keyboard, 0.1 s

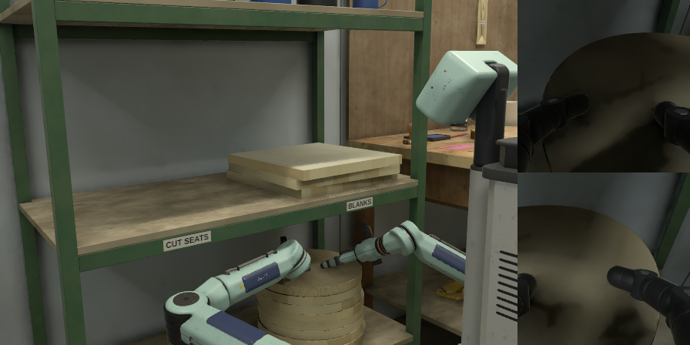R 265 624 1671, -57 47 68, 77 2 64, 96, tips 0 -79 176, 15 12 175, -15 67 180. L 53 625 1573, -7 48 88, 99 -6 12, 87, tips 0 62 177, 15 -23 178, -15 -72 179. Camera 1162, 0 19 98, 100 3 0

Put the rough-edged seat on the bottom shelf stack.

R> d4 r1 w6 e2 j1 x31 thumb 0 7 0 L> a8 r1 s1 q1 l1 x42
